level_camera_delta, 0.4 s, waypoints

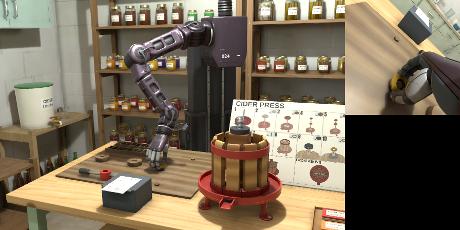R -56 495 1356, 0 100 0, -48 0 -88, 34, tips 13 16 104, 17 62 105, 3 63 105, -11 58 102, -24 59 92. Base. Camera 526, 0 22 98, 100 2 0

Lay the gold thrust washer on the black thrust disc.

R500473500500500500485t500508499i500494499m500495499r500498500l500498500
